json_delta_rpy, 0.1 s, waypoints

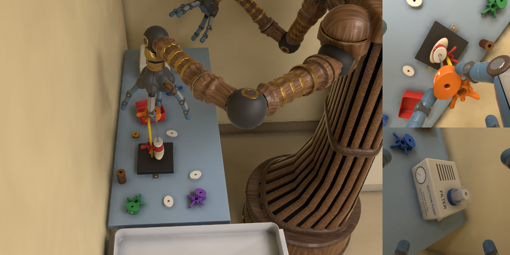R 646 -328 199, 63 59 -50, 73 -66 16, 195, tips 0 -110 179, 109 0 179, 0 109 179, -109 0 179. L 676 326 260, 4 13 -99, 5 99 13, 44, tips 0 31 178, 116 0 177, 0 -32 179, -116 0 177. Base. Camera 412 1451 1328, 9 -70 -71, -99 -12 0

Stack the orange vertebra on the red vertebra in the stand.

{"right": {"position": {"x": -0.2, "y": -0.1, "z": -0.1}, "thumb": {"thumb_x": 0.0, "thumb_y": 0.1, "thumb_z": 0.0}, "index": {"index_x": -0.1, "index_y": 0.0, "index_z": 0.0}, "middle": {"middle_x": 0.0, "middle_y": -0.1, "middle_z": 0.0}, "ring": {"ring_x": 0.1, "ring_y": 0.0, "ring_z": 0.0}}, "left": {"position": {"x": -0.6, "y": -0.8, "z": -16.7}, "rotation": {"roll": 0.4, "pitch": 0.7, "yaw": 0.1}, "grip": 0.15, "thumb": {"thumb_x": 0.0, "thumb_y": -8.3, "thumb_z": -3.5}, "index": {"index_x": 0.3, "index_y": 0.0, "index_z": -0.2}, "middle": {"middle_x": 0.3, "middle_y": 13.1, "middle_z": -5.3}, "ring": {"ring_x": -0.1, "ring_y": 0.0, "ring_z": -0.1}}, "base": {"forward": -0.2, "left": 0.4, "turn_left": 0.0}}
